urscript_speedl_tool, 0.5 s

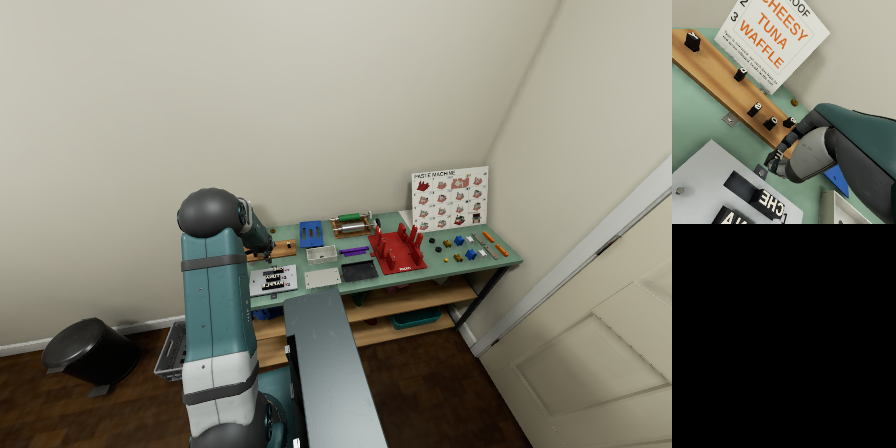R -284 730 619, 1 100 0, -20 0 98, 4, tips 15 33 124, 16 60 126, 6 44 70. Base. Head -105 41. Camera 797, 0 66 75, 100 0 0

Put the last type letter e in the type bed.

speedl(in_tool([0.000, -0.015, 0.004, 0.05, -0.01, 0.00]), a=5)
rq_move(255)
set_thumb([0.000, 0.000, 0.000])
set_index([0.000, 0.000, 0.000])
set_middle([0.000, 0.000, 0.000])
set_base([0.000, 0.000, 0.000])
set_head([0.00, 0.00])
